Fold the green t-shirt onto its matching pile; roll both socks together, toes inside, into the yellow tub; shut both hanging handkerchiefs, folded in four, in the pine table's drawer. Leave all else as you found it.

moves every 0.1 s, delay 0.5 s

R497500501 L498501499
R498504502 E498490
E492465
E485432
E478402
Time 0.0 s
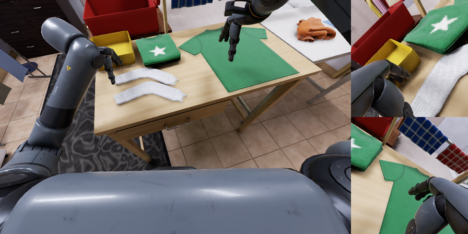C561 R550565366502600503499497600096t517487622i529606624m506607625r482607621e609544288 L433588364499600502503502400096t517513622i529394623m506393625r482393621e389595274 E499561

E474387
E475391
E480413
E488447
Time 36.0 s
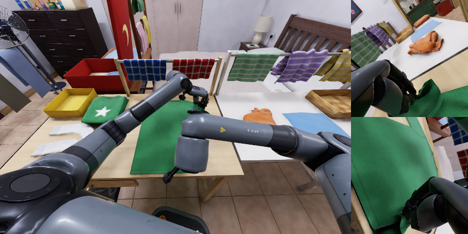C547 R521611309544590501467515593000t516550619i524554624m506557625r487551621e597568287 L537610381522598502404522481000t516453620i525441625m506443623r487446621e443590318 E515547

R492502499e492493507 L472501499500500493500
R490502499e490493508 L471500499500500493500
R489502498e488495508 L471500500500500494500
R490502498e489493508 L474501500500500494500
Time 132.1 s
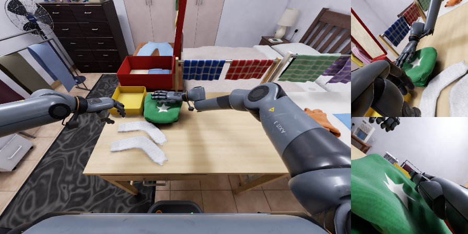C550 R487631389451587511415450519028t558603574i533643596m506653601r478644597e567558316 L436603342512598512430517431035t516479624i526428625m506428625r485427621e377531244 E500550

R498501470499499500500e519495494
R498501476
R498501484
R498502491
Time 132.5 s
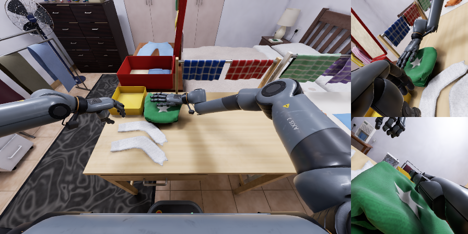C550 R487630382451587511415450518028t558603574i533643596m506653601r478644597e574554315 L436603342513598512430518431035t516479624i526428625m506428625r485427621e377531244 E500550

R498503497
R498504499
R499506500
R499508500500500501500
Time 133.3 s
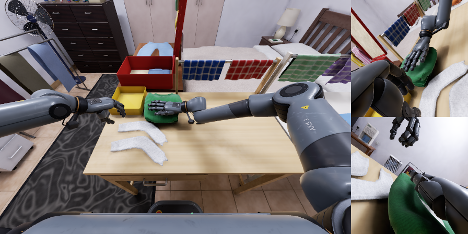C550 R485632369451587510415450518028t558603574i533643596m506653601r478644597e583554312 L436603342512598512430518431035t516479624i526428625m506428625r485427621e377531244 E500550

R499510499
R500508500
R500507500
R500506500
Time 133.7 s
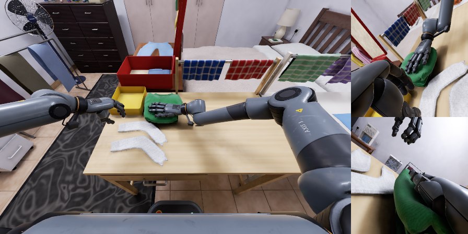C550 R485636369450586510416449518028t558603574i533643596m506653601r478644597e582557312 L436603342512598512430518431035t516479624i526428625m506428625r485427621e377531244 E500550

R500505500501500501500
hold
Rm500500501
Ri500499501
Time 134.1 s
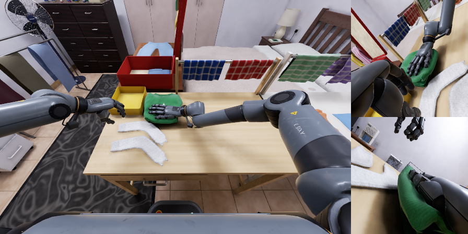C550 R484640369450586510416449518028t558603574i533643596m506653601r478644597e581560312 L436603342512598512430518431035t516479624i526428625m506428625r485427621e377531244 E500550

hold
Rm500499500r500501500
Rm500501499
R500503500m500499500r500500501
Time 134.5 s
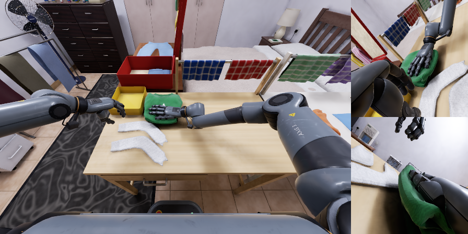C550 R484641369449585511416448518028t558603574i533643596m506653601r478644597e581562312 L436603342512598512430518431035t516479624i526428625m506428625r485427621e377531245 E500550

Ri500499502r500499500
Rm500499501r500499501
hold
R500503501r500500499
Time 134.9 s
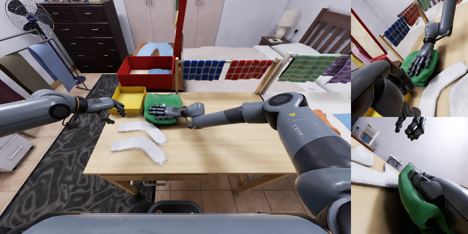C550 R484641369449585511416448518028t558603574i533643596m506653601r478645596e581562312 L436603342512598512430518431035t516479624i526428625m506428625r485427621e377531245 E500550

R500503503r500500499
R500502504i500499500r500500499
R501502504r500500498
R501503505i500500499r500500497
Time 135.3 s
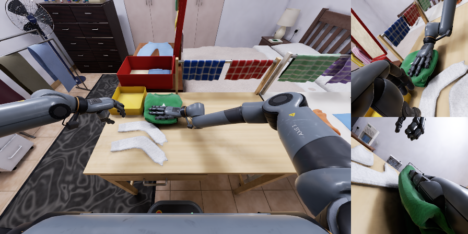C550 R484641369449585511416448518028t558603574i533643596m506653601r478643599e581562312 L436603342512598512430518431035t516479624i526428625m506428625r485427621e377531245 E500550

R500503505r500504492
R500502505
R501502505r500502495
Rt499500500i500499501r500500501
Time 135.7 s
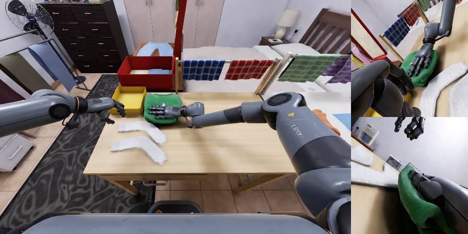C550 R484641370449585511417448518028t558603574i533642597m506653601r478642600e580562312 L436603342512598512430518431035t516479624i526428625m506428625r485427621e377531245 E500550

Rr500499503
Rt499500500r500499504
Rr500498504
Rr500500501
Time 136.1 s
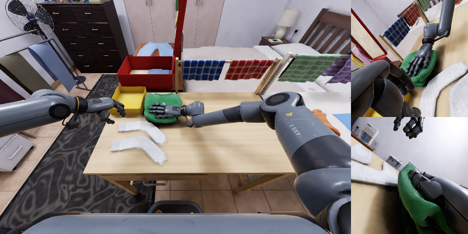C550 R484641372449585511416448518028t559603574i533643596m506653601r478645593e579562313 L436603342512598512430518431035t516479624i526428625m506428625r485427621e377531245 E500550

hold
R500501501
R501498501
R501494500i500500501
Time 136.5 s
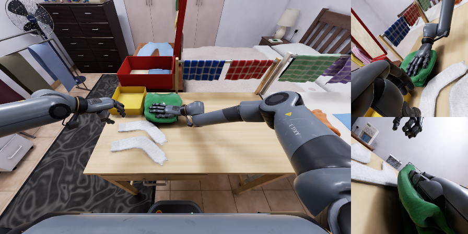C550 R484641372449586511416448518028t557603574i533642596m506653601r478645596e579562313 L436603342512598512430518431035t516479624i526428625m506428625r485427621e377531245 E500550

R501489500
R501484500t501500500
R502481501
R501482500
R502484500i500500499
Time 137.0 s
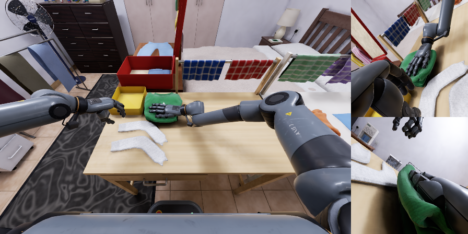C550 R484640372450586511416448518028t557603574i533642596m506653601r478645596e579561313 L436603342512598512430518431035t516479624i526428625m506428625r485427621e377531244 E500550

R503485499499501498500
R504487498498502496500
R506488495498503495500
R509488492498503495500
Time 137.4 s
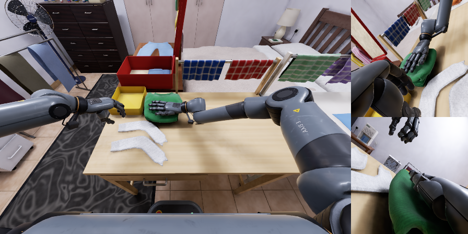C550 R485634372450586511416448518028t558603574i533643597m506653601r478645596e581557313 L436603342512598512430518431035t516479624i526428625m506428625r485427621e377531244 E500550

R512487489498503495500
R514488487498502494500
R516488485498502494500
R517488483498503494500
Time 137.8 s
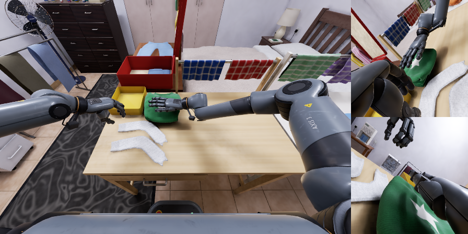C550 R486628371452587511415451520028t559603574i533642596m506653601r478645596e584551312 L436603342512598512430518431035t516479624i526428625m506428625r485427621e377531244 E500550

R518489481498503494500
R519489480498503494500
R520489480498503495500
R520490480497502495500
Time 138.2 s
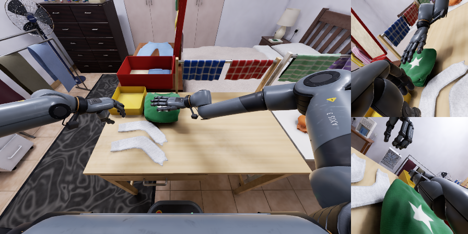C550 R491623367460591510412459525028t559603574i533642596m506653601r478645596e590543309 L436603342512598512430518431035t516479624i526428625m506428625r485427621e377531244 E500550

R519490481497502494500
R518491482498503494500
R516492483498503494500
R515493484498503494500
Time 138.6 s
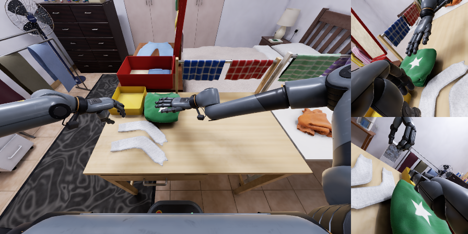C550 R500618359469595510410467530028t559603574i533642596m506653601r478645596e598535303 L436603342513598512430518431035t516479624i526428625m506428625r485427621e377531244 E500550

R513494486497503494500
R511495488497502494500
R508496492498502494500
R505498495498503494500
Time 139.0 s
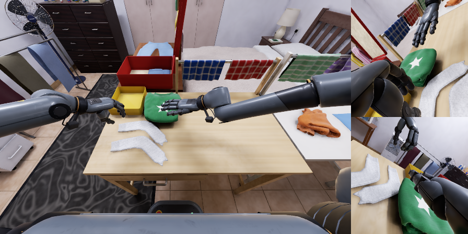C550 R509613350477597508410476535028t559603574i533642596m506653601r478645596e604526296 L436603342513598512430518431035t516479624i526428625m506428625r485427621e377531244 E500550

R502499497498502495500
R501499499
hold
hold
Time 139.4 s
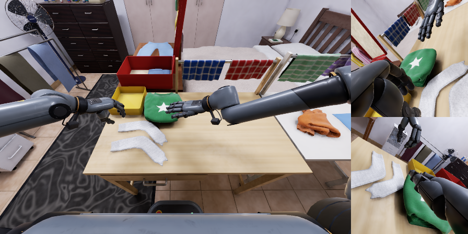C550 R515611344486599505409485539028t559603574i533642596m506653601r478645596e604516292 L436603342512598512430517431035t516479624i526428625m506428625r485427621e377531244 E500550

Ri500500501
Rt510492504i499496505m500498502r500499501
Rt522468520i498485515m500489510r501494506
Rt514439538i497477520m500475518r502485513
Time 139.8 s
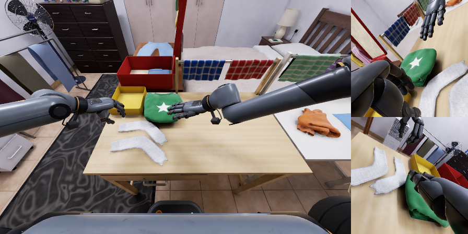C550 R516610342492600503410491542028t559603574i533642596m506653601r478645596e601511291 L436603342512598512430518431035t516479624i526428625m506428625r485427621e377531244 E500550

Rt480416544i497471520m500464518r502479516
Rt440416530m500467512r502477515
Rt449444511i499486506r502483509
Rt467471498r501485507
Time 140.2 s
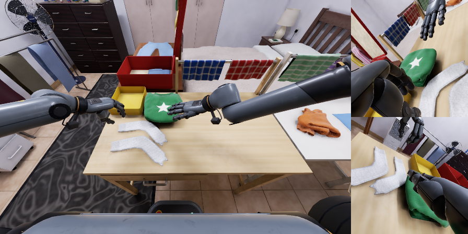C550 R516610342492600503410492542030t564599576i533640600m506651603r478644597e600510291 L436603342512598512430518431035t516479624i526428625m506428625r485427621e377531244 E500550

Rt487489497i500498501
hold
hold
Rr500499500
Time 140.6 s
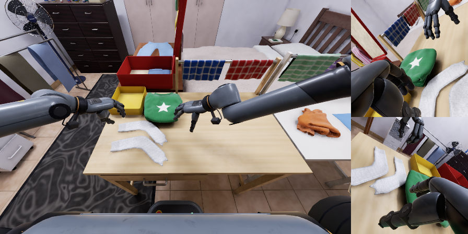C550 R516610342492600503410492542089t539505626i529610622m506612624r481619616e600510291 L436603342512598512430518431035t516479624i526428625m506428625r485427621e377531244 E500550

hold
Rt511507502i500505498m500501500
Rt541530500i501512494m500510498r499505498
Rt558560485i503526484m500525493r498515493
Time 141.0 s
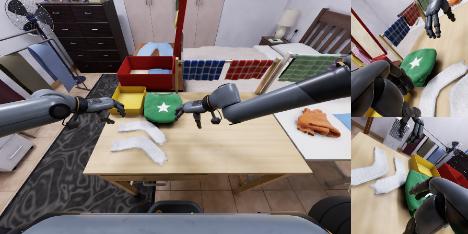C550 R516610342492600503410492542096t517488622i529607623m506608624r482608621e600510291 L436603342512598512430518431035t516479624i526428625m506428625r485427621e377531244 E500550

Rt545583465i504532475m500534485r498524488
Rt503585454i503523481m500531481r497530479
Ri501510490m500515489
Rt480527485i500504496m500508493r499511490
Rt489508497i500501499m500505495r500504496
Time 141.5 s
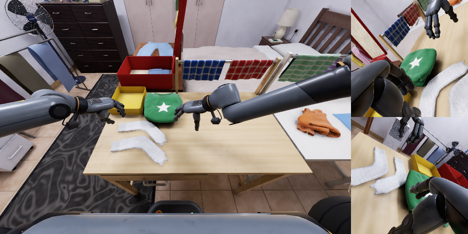C550 R516610342492600503410492542093t546505624i530613620m506614623r482610620e600510291 L436603342512598512430518431035t516479624i526428625m506428625r485427621e377531244 E500550

Rt493504498i500501499
R502501502501499502500t497502499i500501498
R506503505502497504500t497502499
R513506511502496505500i500501499
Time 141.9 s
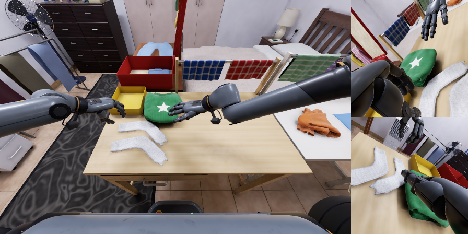C550 R516610342492600503410492542030t568597577i533638602m506648606r478642599e600510291 L436603342512598512430518431035t516479624i526428625m506428625r485427621e377531244 E500550

R518509516502496505500t499500500i501504495
R522512521501496505500t501500500
R524513526501496505500t499500500
R526515529502496506500t499500500e499516510
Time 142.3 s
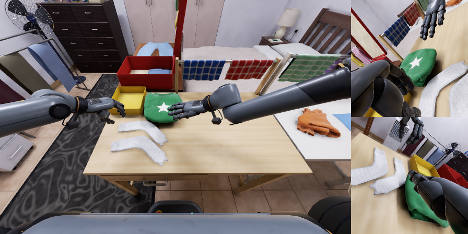C550 R517611343490599504409489541027t560602574i533639601m506653601r478644597e601511291 L436603342513598512430518431035t516479624i526428625m506428625r485427621e377531244 E500550

R528517530502496506500e506527509
R528518530502496505500e508533508
R527518530502496505500e507537508
R524518528502496505500e504537508
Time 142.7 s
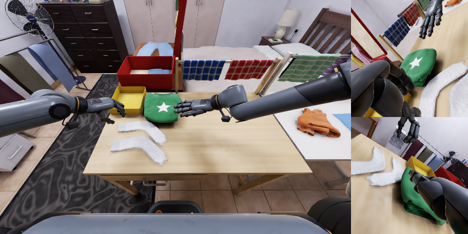C550 R525615351482598506408481535027t559603574i533640600m506653601r478644597e602514292 L436603342512598512430518431035t516479624i526428625m506428625r485427621e377531244 E500550

R520517526502496505500e500537509
R515516523502496505500e496536510
R510515520502497505500e494534509
R505514517502498505500
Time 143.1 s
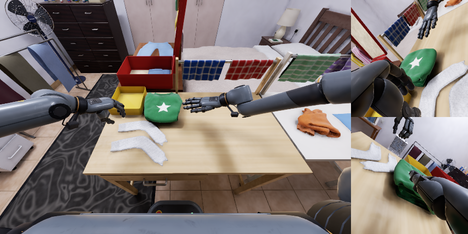C550 R537622364474596507408473528027t557603574i533640600m506653601r478644597e603524296 L436603342512598512430518431035t516479624i526428625m506428625r485427621e377531244 E500550

R501514514501498503500
R498514513501498502500
R497515512501498502500
R497514510501498502500
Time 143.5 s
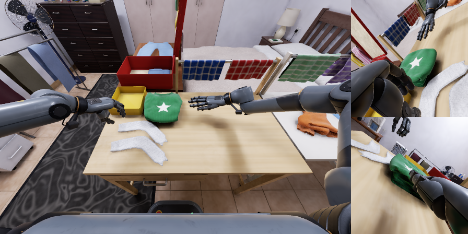C550 R545629375466594507409465521027t557603574i533640600m506653601r478644597e603541300 L436603342512598512430518431035t516479624i526428625m506428625r485427621e377531244 E500550

R497513509501498502500
R498510507501498502500
R498506504501498502500
R499503502
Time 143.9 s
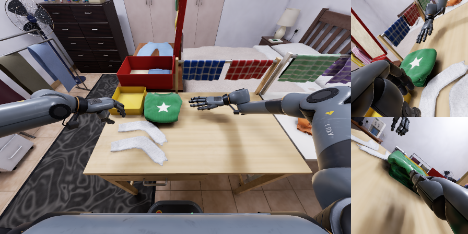C550 R545636381461592507410460517027t557603574i533640600m506653601r478644597e598552305 L436603342512598512430518431035t516479624i526428625m506428625r485427621e377531244 E500550

R500501501
R500500501500500500500
hold
hold
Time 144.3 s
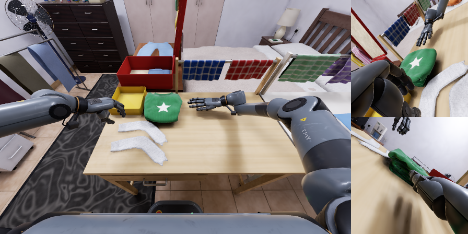C550 R544641385457590507411457514027t557603574i533640600m506653601r478644597e591562307 L436603342512598512430517431035t516479624i526428625m506428625r485427621e377531244 E500550

R497500503
R493501507500501501500
R489502508
R487502507500501501500
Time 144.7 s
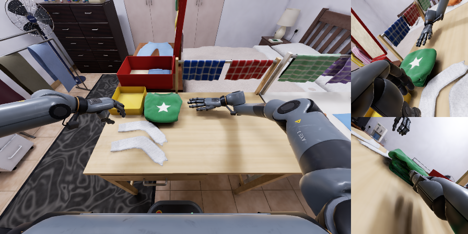C550 R544641385457590507411456513027t557603574i533640600m506653601r478644597e589564308 L436603342512598512430518431035t516479624i526428625m506428625r485427621e377531244 E500550

R488501505
R490500502i500500499
R490500500
R489500500i500500499
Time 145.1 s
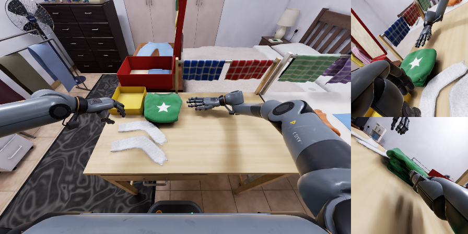C550 R542642387456589507412455514027t557603574i533640600m506653601r478644597e587566308 L436603342512598512430518431035t516479624i526428625m506428625r485427621e377531244 E500550

R489500500i501504495
R488499500500501500500
R489499500
R489499500
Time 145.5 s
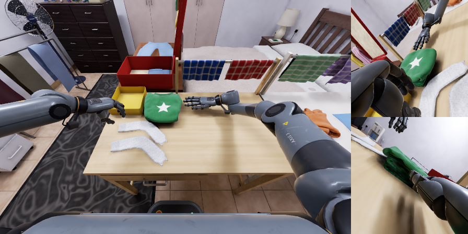C550 R537642389455589507412455514026t557603574i533639601m506653601r478644597e583569309 L436603342512598512430518431035t516479624i526428625m506428625r485427621e377531244 E500550

R489500500
R489500500
R490500500
R491500500
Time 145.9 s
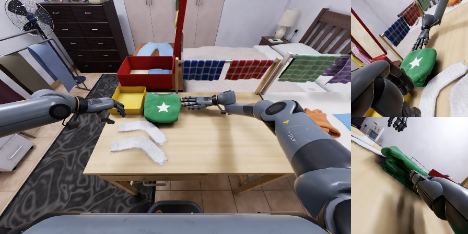C550 R532642389455589508412455515027t557603574i533639601m506653601r478644597e583567310 L436603342512598512430518431035t516479624i526428625m506428625r485427621e377531244 E500550

R491500500
R492500499
R493500499500501500500m500499501
R495500500
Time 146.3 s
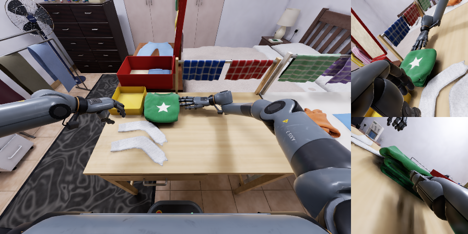C550 R527642389455589508412455515027t557603574i533640601m506653601r478644597e582567310 L436603342512598512430518431035t516479624i526428625m506428625r485427621e377531244 E500550

R497500500
R498500500
hold
hold
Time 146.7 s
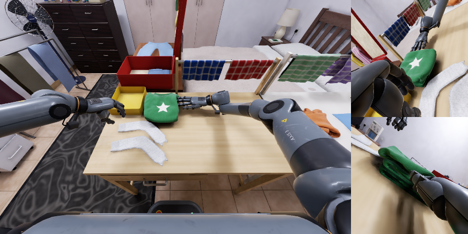C550 R524642389455589508412454515027t557603574i533640600m506653601r478644597e581567311 L436603342512598512430518431035t516479624i526428625m506428625r485427621e377531244 E500550

R501500500e499496502
R504500500500500499500
R507500499
R511501499
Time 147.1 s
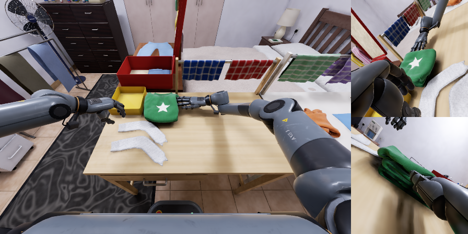C550 R522642389455589508413454516027t557603574i533640600m506653601r478644597e581566311 L436603342512598512430518431035t516479624i526428625m506428625r485427621e377531244 E500550

R514501499
R516500499500500499500
R517500499
R517501498
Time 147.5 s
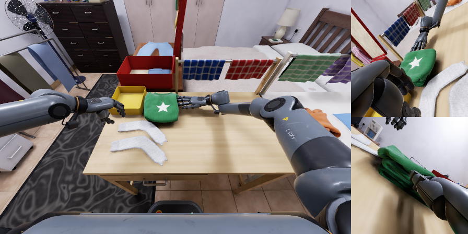C550 R524641389455589508412455516027t557603574i533640600m506653601r478644597e581565311 L436603342512598512430517431035t516479624i526428625m506428625r485427621e377531244 E500550

R517501497
R517500497
R515500497
R514500497500500499500
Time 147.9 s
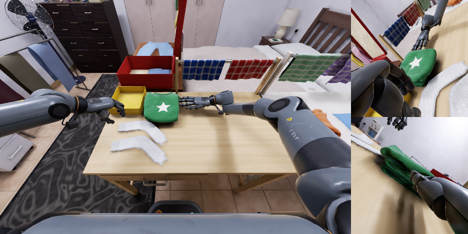C550 R530642388456590508412456516026t557603574i533640600m506653602r478644597e583565310 L436603342512598512430518431035t516479624i526428625m506428625r485427621e377531244 E500550

R513498495499501498500
R512494493499501498500
R512491489500501498500
R512489486500501498500
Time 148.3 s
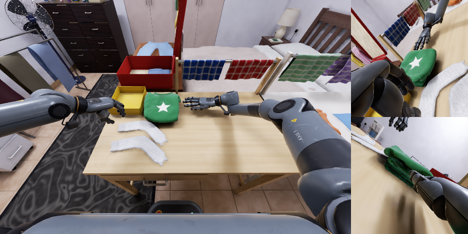C550 R537642387456590508412456516026t557603574i533640600m506653602r478644597e586565309 L436603342512598512430518431035t516479624i526428625m506428625r485427621e377531244 E500550

R511487485499501498500
R509488486499501498500
R506491489499501498500
R504493492499501498500
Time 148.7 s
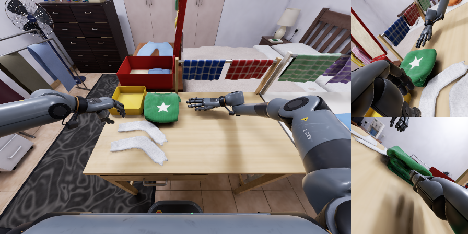C550 R543641385459591508411458517027t557603574i533640600m506653602r478644597e591561307 L436603342512598512430518431035t516479624i526428625m506428625r485427621e377531244 E500550

Re502491498
R500499499
hold
hold
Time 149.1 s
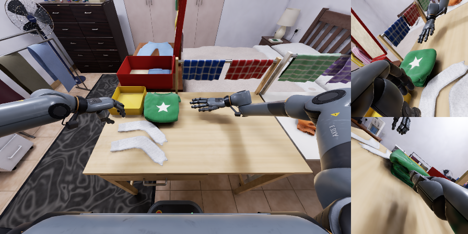C550 R547636379462592509410461519027t557603574i533640600m506653602r478644597e600552303 L436603342512598512430518431035t516479624i526428625m506428625r485427621e377531244 E500550

Rt501500500
Rt511493504i500498502m500498502
Rt523468520i498487512m500488511r501494506
Rt513438538i498480516m500473518r502486512
